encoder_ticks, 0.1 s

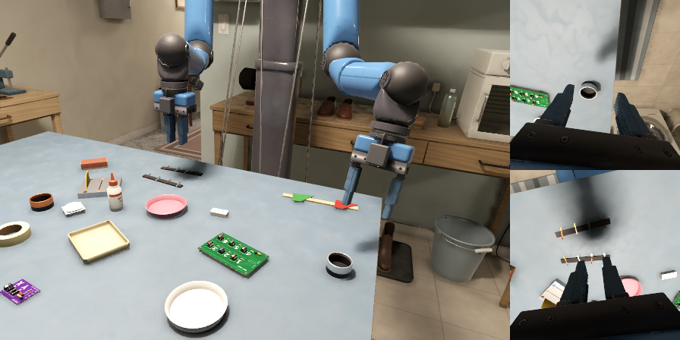R joints -21 2 101 0 -104 19, 400 -83 120, 0 0 -100, -4 100 0, 26. L joints 30 15 80 11 -85 -41, 514 421 109, 28 -8 -96, 20 98 -2, 64. Torso joints 794. Base. Camera 1097 432 406, -85 -35 -40, -40 92 4
1806,2066,3199,2052,867,2262,26,2384,2221,2960,2177,1087,1585,64,794,0,0,2048

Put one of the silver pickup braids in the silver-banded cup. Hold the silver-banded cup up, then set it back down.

1817,1999,3209,2051,924,2244,26,2391,2220,2901,2246,1192,1505,64,794,0,0,2048
